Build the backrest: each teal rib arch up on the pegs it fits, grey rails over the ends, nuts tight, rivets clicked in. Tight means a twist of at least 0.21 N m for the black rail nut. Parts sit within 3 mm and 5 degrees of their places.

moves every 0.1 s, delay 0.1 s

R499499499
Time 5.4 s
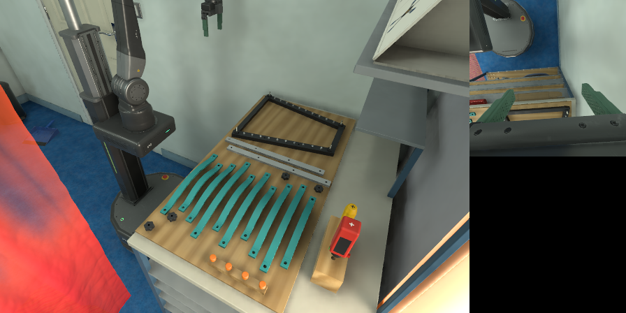C542 R478606585500600500548500588110e405535529

B503503496
B511510486
B522520473
B533528461
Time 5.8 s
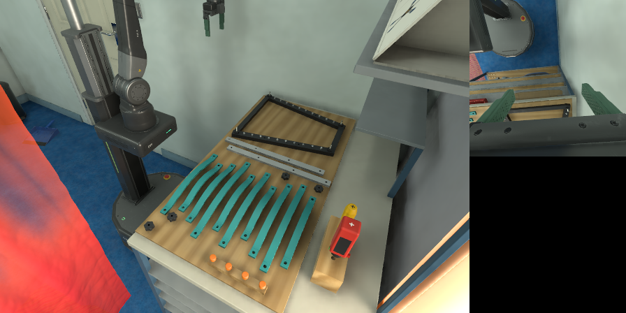C542 R485606582500600500552500586110e411535530

R504502499 B541534451
B545538446
B546538445
B543536448
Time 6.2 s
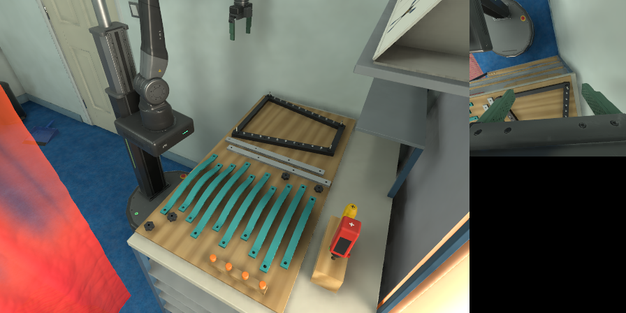C542 R518606569500600500564500577110e436535528

B538532454
B529525463
B519516476
B508507490
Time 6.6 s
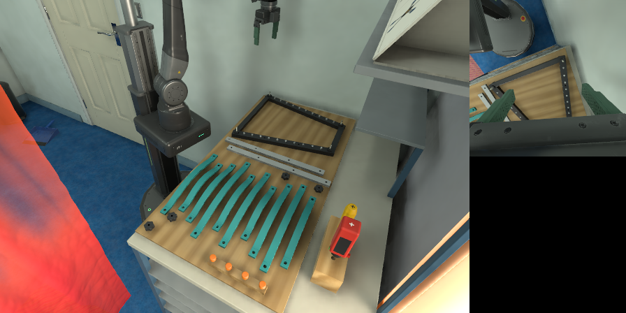C542 R540607556499600500573500569110e453535525

hold
hold
hold
hold
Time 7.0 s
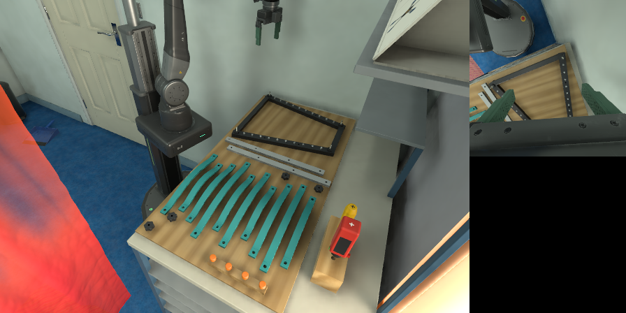C542 R539606556500600500573500569110e453535525

hold
hold
R495503486500503500460
R491506471500507500460
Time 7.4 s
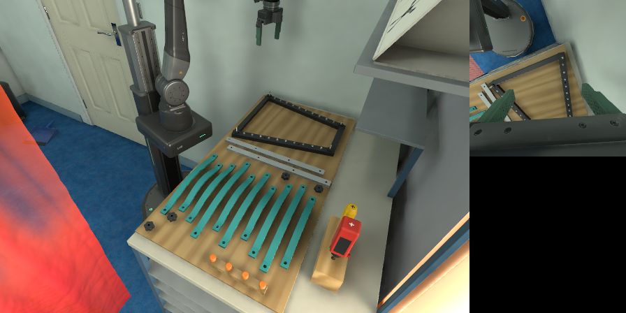C542 R539607554500600500574500568110e452535524

R487508458500510500460
R486510451500511500460
R485512448500512500460
R485512447500512500464
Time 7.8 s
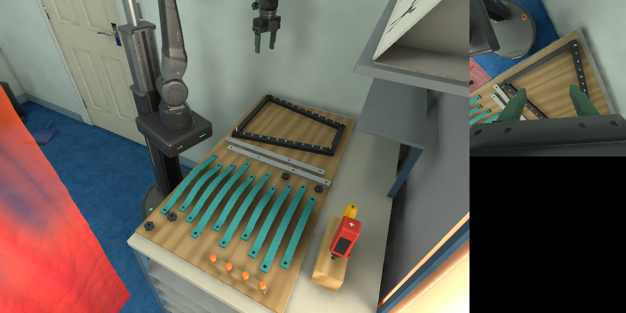C542 R533611535500600500584500555070e444534518

R484511447500512500500
R484511447499512500500
R484512447499512500500
R485512447499512500500
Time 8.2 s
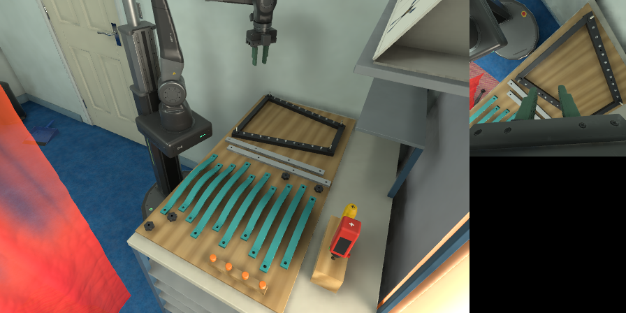C542 R526617512500600501592500539034e438533515

R485512447499512500500
R485511447499512500500
R484511447499512500500
R485512447499512500500
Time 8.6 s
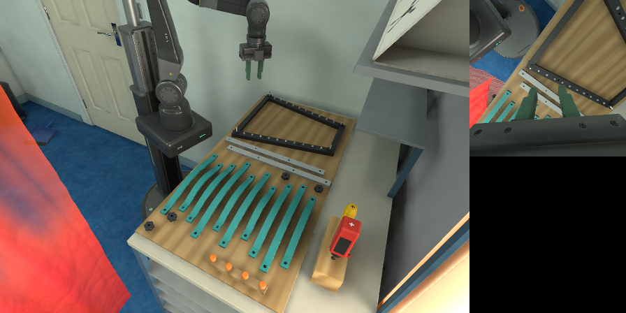C542 R520622490500600501598500522034e436533515

R485512447499513500500
R485512447499513500500
R485512447499512500500
R485512447499512500500
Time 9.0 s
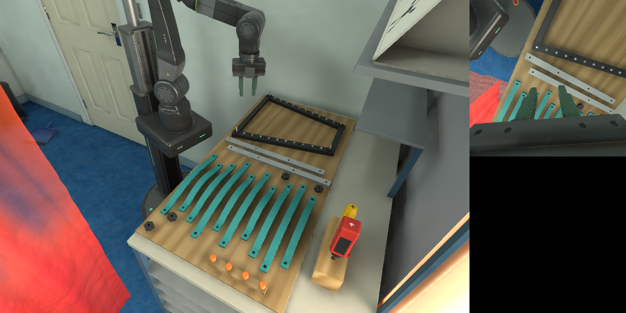C542 R513627467500600501600500503034e440533513

R485512447499512500500
R485512446499512500500
R485512446499512500500
R485512447499512500500
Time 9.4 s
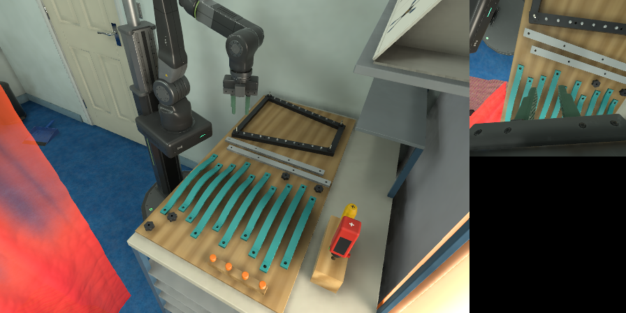C542 R506632445501600501599499485034e448534505

R485511447499512501500
R485511447499513501500
R485512447499513500500
R485512448499512500500
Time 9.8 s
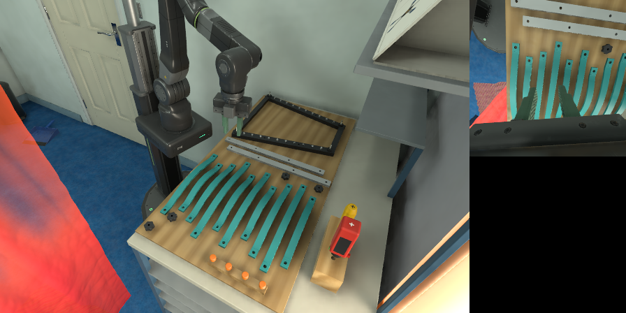C542 R499638422500600501594500467034e456538493

R486511450499511500500
R488510455499510500500
R491508466499508500500
R494505478499505500500
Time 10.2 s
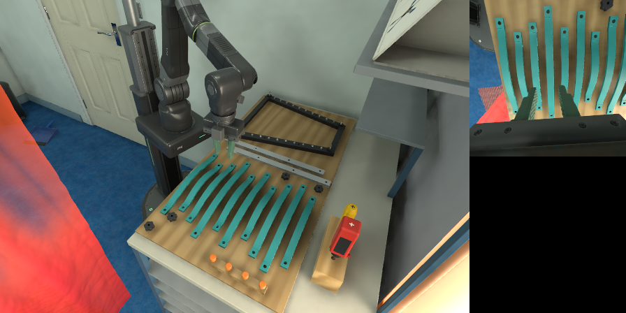C542 R494642404501600500588500453034e460542480

R496502490
R498500497500501500500
R500499501
hold
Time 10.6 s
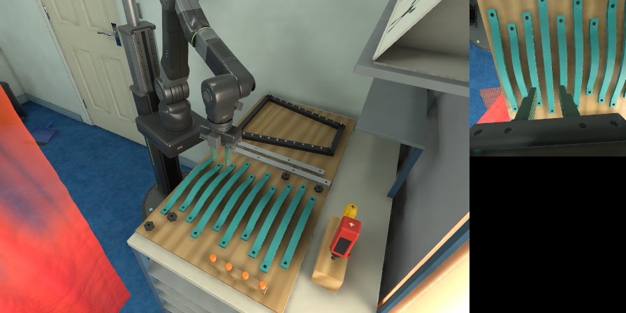C542 R493643401501600500587500451034e461543477

hold
hold
R499499502
hold
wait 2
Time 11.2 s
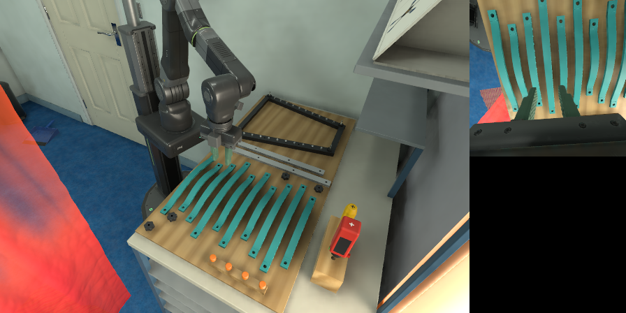C542 R493643401501600500587500451034e460543478

R500512502
R501526502
R502540502
R502547502
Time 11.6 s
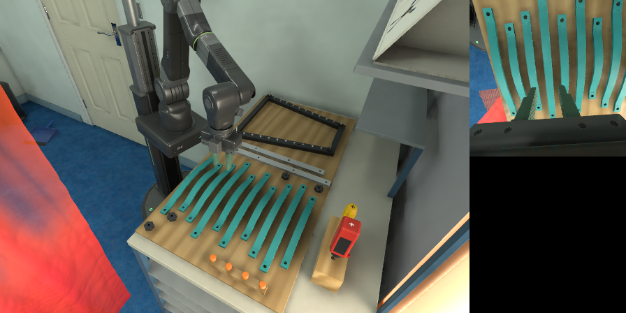C542 R494653401500600500587500451034e463545474

R501550503
R501547503499500501500
R500539502
R500530501
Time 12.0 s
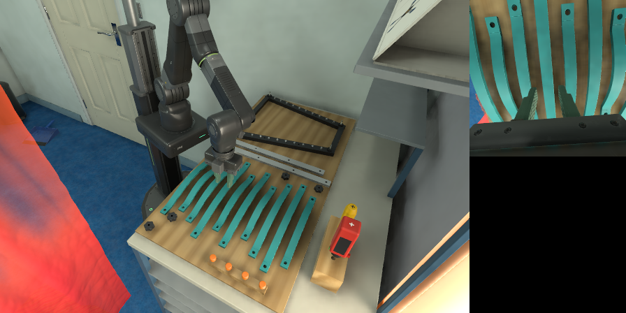C542 R494673402499600500587501451034e470551466

R499521501500500499500
R499515501
R499508501
hold
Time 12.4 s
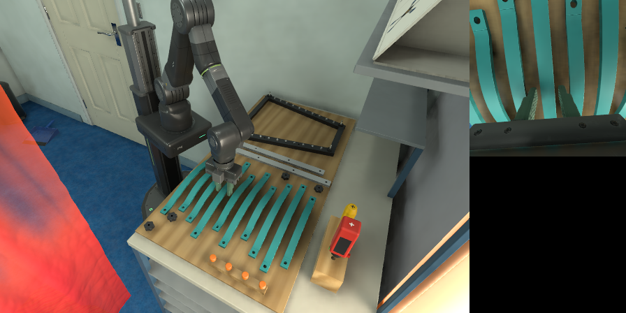C542 R494680402500600500587500451034e472554462

hold
R500499501500500500466
hold
hold
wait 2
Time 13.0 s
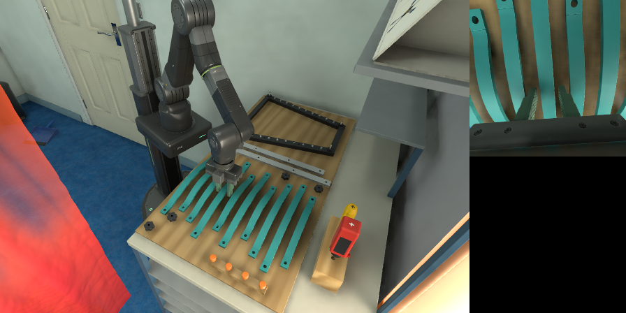C542 R494680402500600500587500451022e472554462

hold
hold
hold
R499485501
R500470502
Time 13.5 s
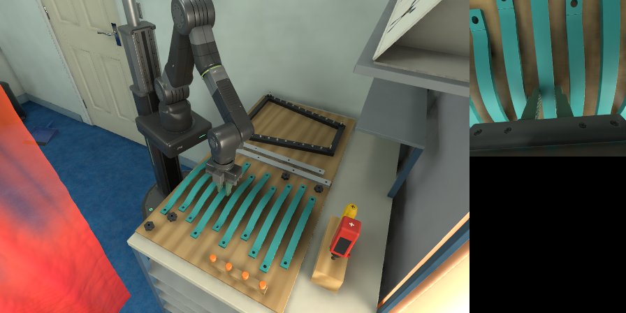C542 R494680402500600501587500451021e471554463

R502459509
R506457518
R510469533
R514487547
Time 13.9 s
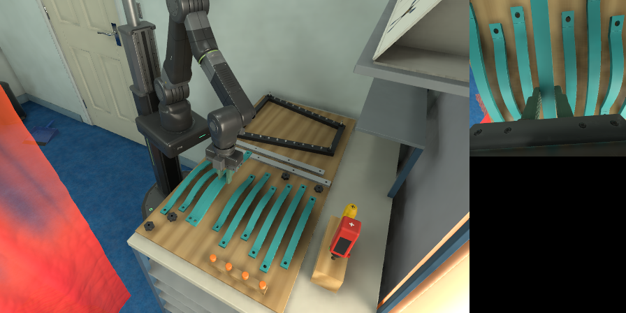C542 R496663407500600500587500451021e466546475

R517497553
R517499554
R516499554
R516499554
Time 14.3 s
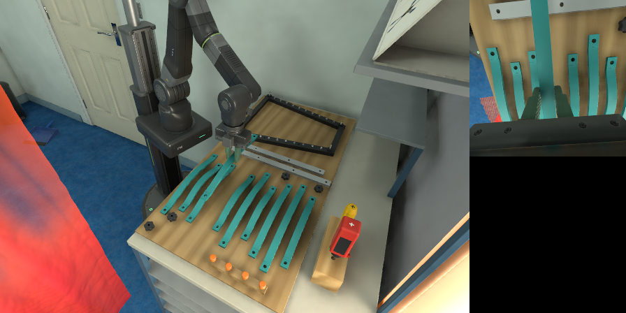C542 R503662429500600500587500451021e465541488

R517499553
R517500553
R516500553
R517499553
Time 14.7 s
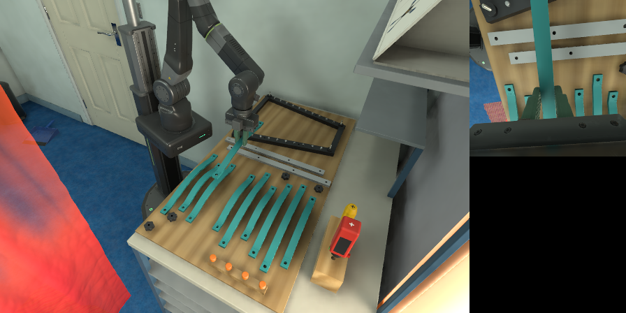C542 R511662452500600500587500451021e464538500

R517499553
R516499553
R516500553
R517500553
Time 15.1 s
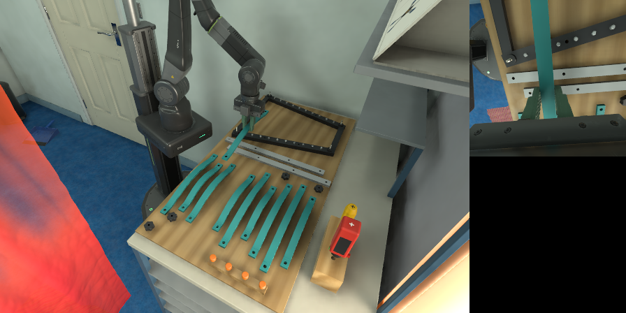C542 R518662475500600500587500451021e462537508

R518499553
R517499553
R517500553
R517500553
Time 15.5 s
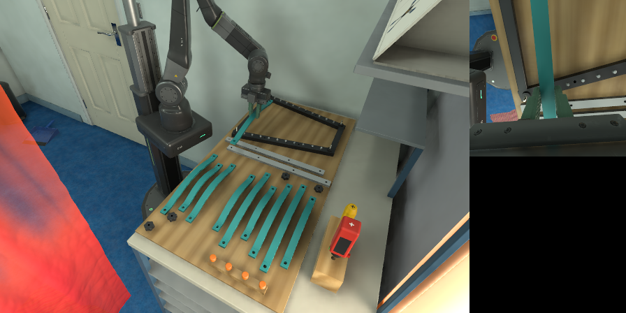C542 R526662497500600499587500451021e464537515

R518499553
R517501551
R514512542
R510523530
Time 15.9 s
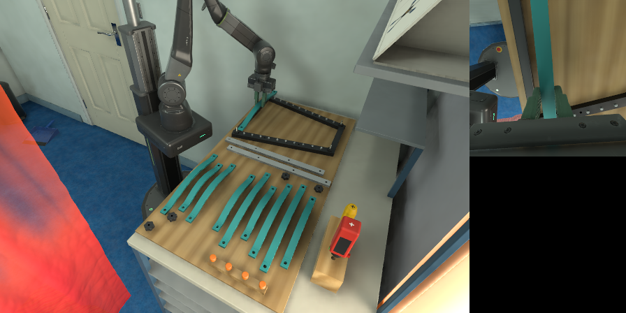C542 R533663519500600499587500451021e469539523

R505525515
R501520504
R499511499
hold
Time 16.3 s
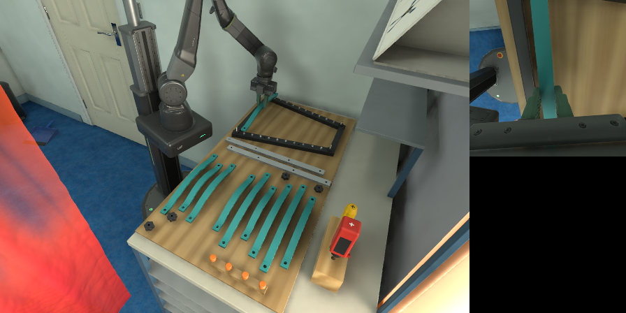C542 R535672525500600500587500451021e477542526

hold
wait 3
R499500498
hold
hold
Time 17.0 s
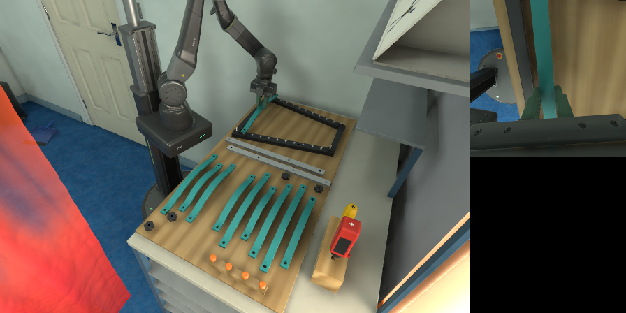C542 R535673525500600500587500451021e477542526

hold
hold
R499501499
R499503499
R499504499
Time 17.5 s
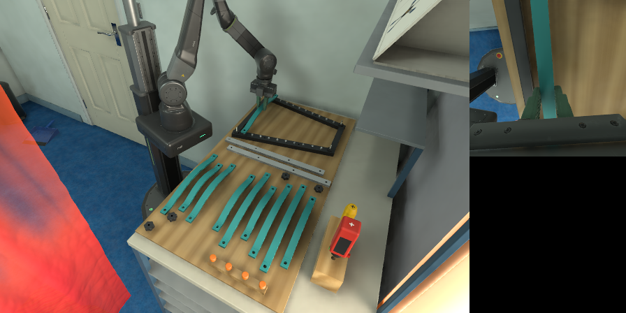C542 R535674524500600500587500451021e478542526

R499505500
R498505500
R499504499
R499502499
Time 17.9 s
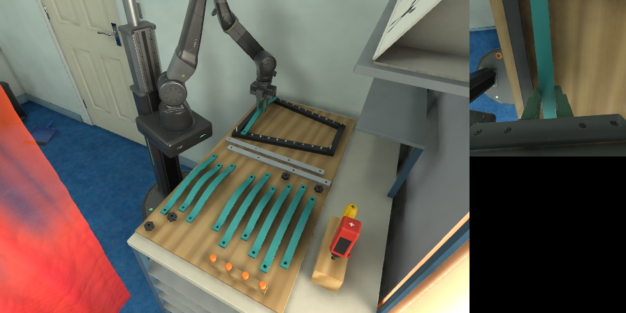C542 R535676525500600500587500451021e479543526

hold
hold
R499500499500500500515
R499500499500500500506
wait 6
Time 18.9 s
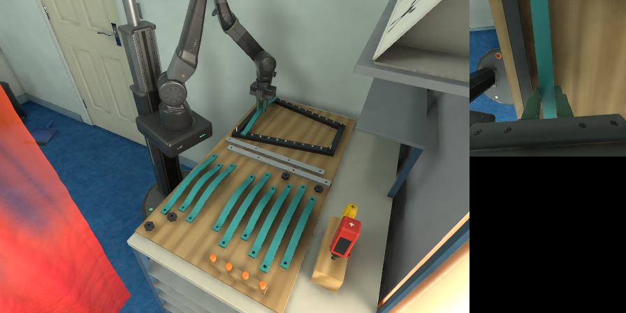C542 R535676524500600500587500451027e479543526

R499494500
R500481500
R500473491
R501476472
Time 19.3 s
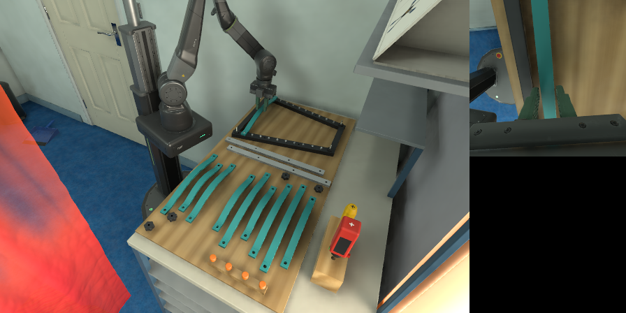C542 R535671524500600500587500452027e474541524

R503485457
R504493449
R503498447500500500507
R503500446
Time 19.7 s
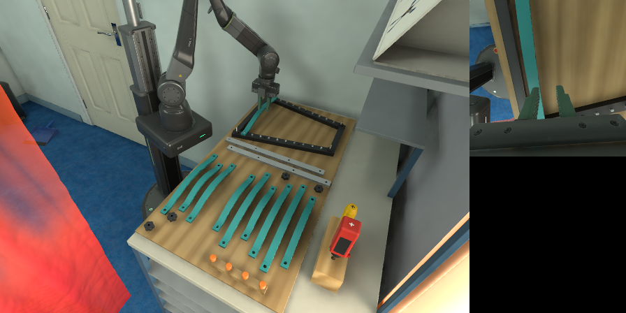C542 R536665506500600501587500451027e474540516

R504500445499500500500
R503500445
R503500446
R503500446
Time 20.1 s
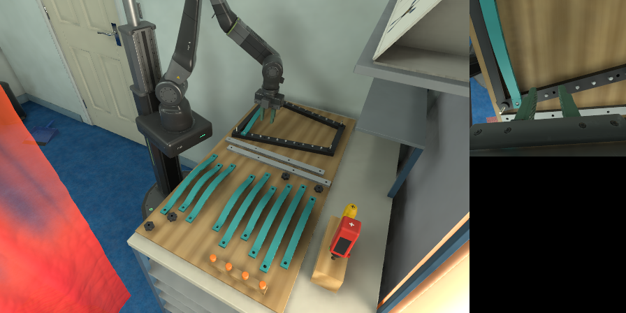C542 R538666483500600501587500451034e478542507

R503500446
R503499446
R503499446
R503500446
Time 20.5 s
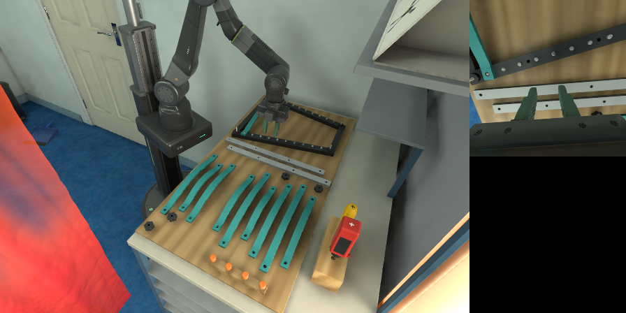C542 R539665460500600501587500451034e482546496

R503500446
R503500447
R503499447
R503499447
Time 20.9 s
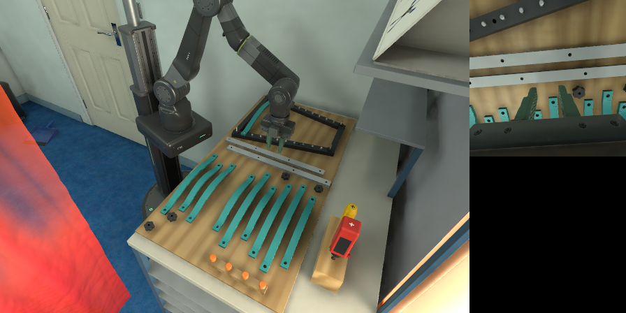C542 R541666436500600501587500451034e487551484

R503499447
R503499447
R503499447
R503500447
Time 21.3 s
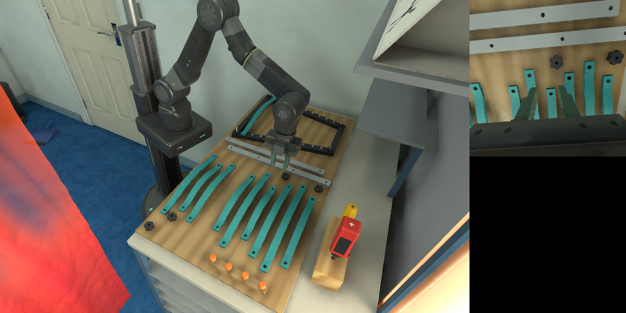C542 R542665413500600501587500451034e491560471

R503500447
R503499447
R503499449
R503499453
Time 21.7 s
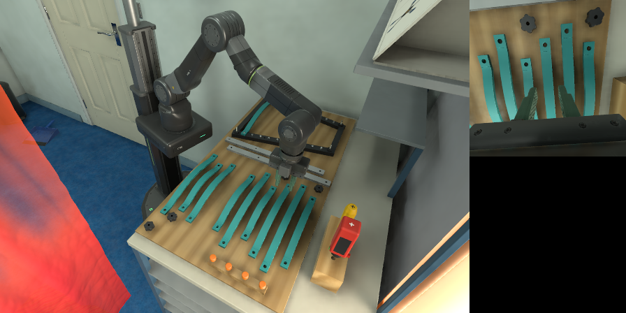C542 R544665390500600501587500451034e495571457

R502499461
R501499472
R500500484
R500499494
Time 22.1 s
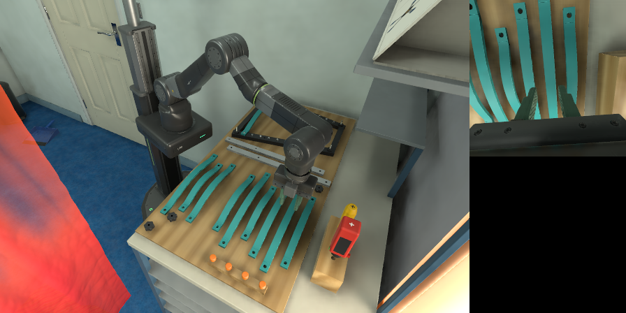C542 R544665375500600501587500451034e496581449

hold
R500499501
hold
hold
hold
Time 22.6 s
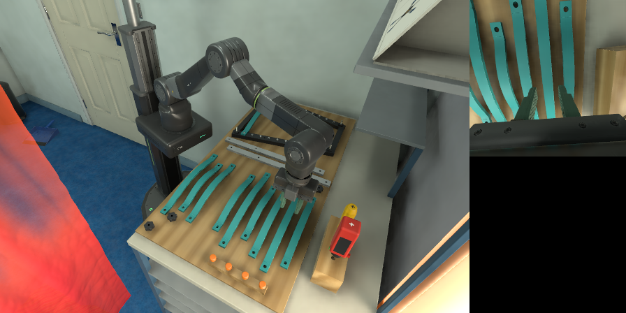C542 R545666374500600500587500451034e496581449

R500499502
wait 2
R499499501
hold
R499500501
R499510501
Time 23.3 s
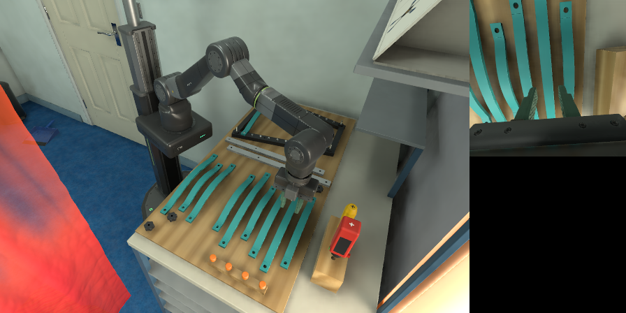C542 R545666374500600500587500451034e496581449

R499521501
R499527501
R499525501
R499521501
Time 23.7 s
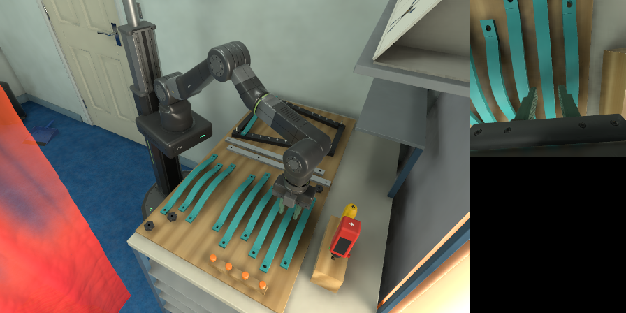C542 R544676374500600500587500451034e498584448

R499515501
R500508500
hold
hold
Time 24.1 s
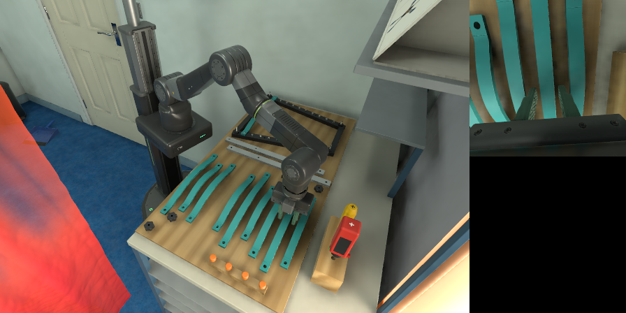C542 R545680374500600500587500451034e499586447

R499499501500500500466
hold
hold
hold
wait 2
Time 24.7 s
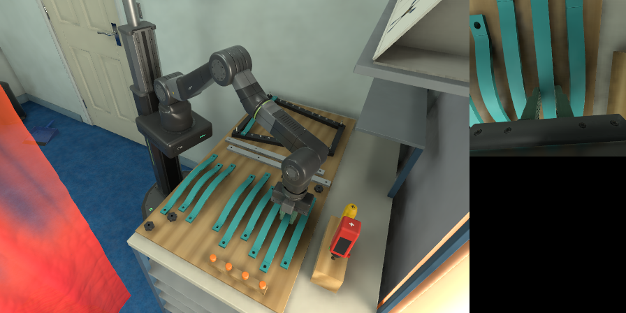C542 R544680374500600500587500451021e499586447

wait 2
R499485501
R499469503
R499457510
R499456521
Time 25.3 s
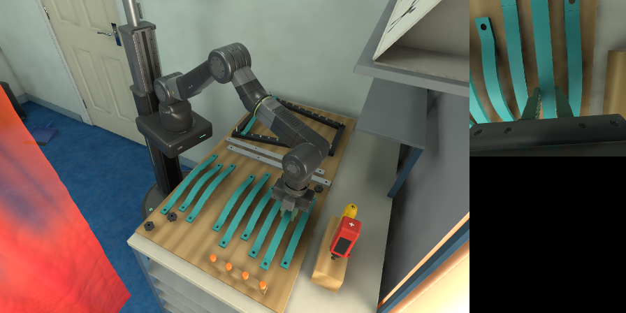C542 R544672375500600500587500451021e497581450

R499470537
R498487551
R498497557
R498499558
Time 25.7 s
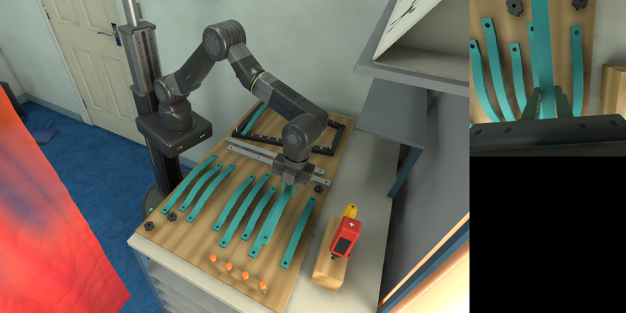C542 R544662392500600500587500451021e493566463

R498499558
R498499557
R498499557
R498499557
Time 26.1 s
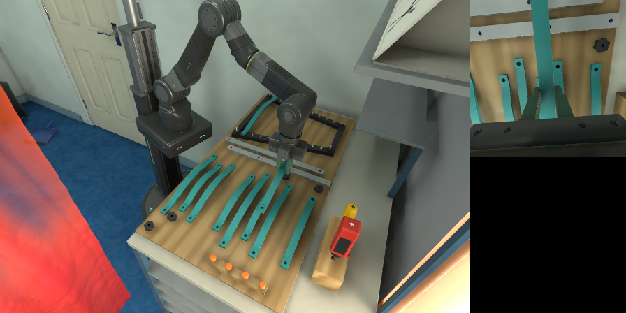C542 R544662416500600500587500451021e489555477

R498499557
R498499557
R498499557
R498499557
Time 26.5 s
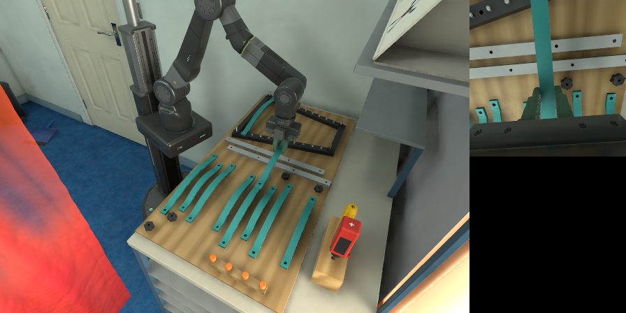C542 R544662441500600500587500451021e485549490

R498499557
R498499557
R497499557
R497499557
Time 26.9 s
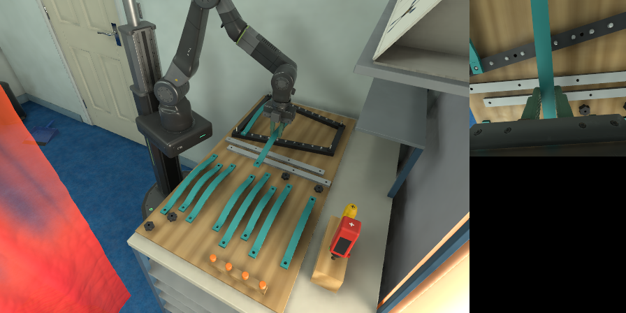C542 R544662465500600500587500451021e481544502

R498499557
R498499557
R498499557
R498499556
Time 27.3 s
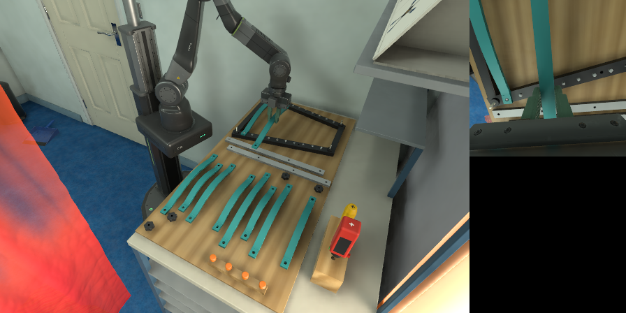C542 R543662490500600500587500451021e477542513

R498499556
R498501555
R498511546
R499522533
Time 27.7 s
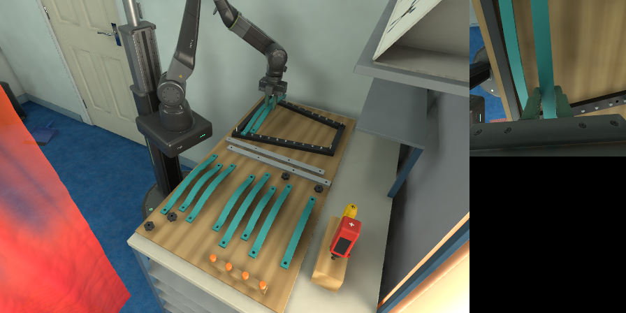C542 R543663514500600500587500451021e476541521

R499524517
R499520505
R499511500
hold
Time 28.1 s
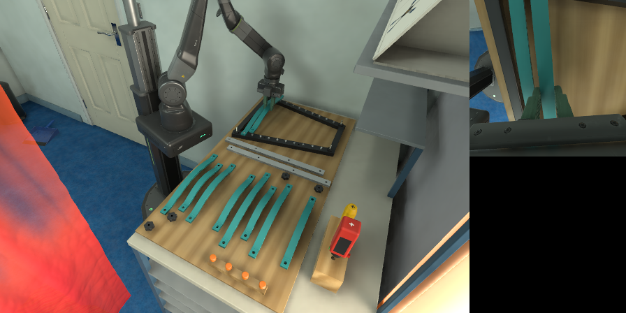C542 R543672520500600500587500451021e482544524

hold
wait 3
R499500498
hold
hold
